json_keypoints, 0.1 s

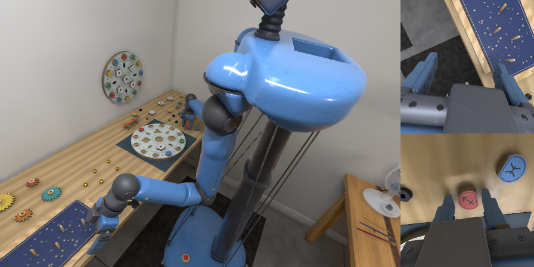R 372 -427 19, 0 0 -100, -99 12 0, 46. L 356 487 187, 36 38 -85, 72 -70 0, 94. Base. Camera 27 706 880, 17 -78 -61, -94 -32 15
{"right": {"points": [371.6, -426.0, 138.9, 404.6, -430.6, 19.0, 338.7, -422.5, 18.9]}, "left": {"points": [312.7, 442.1, 289.6, 397.1, 447.4, 187.2, 315.6, 527.0, 187.5]}, "base": [0.0, 0.0, 0.000]}

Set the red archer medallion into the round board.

{"right": {"points": [371.7, -426.5, 138.9, 389.8, -428.9, 18.9, 353.6, -424.6, 18.9]}, "left": {"points": [312.6, 442.2, 289.6, 397.1, 447.5, 187.2, 315.5, 527.1, 187.5]}}
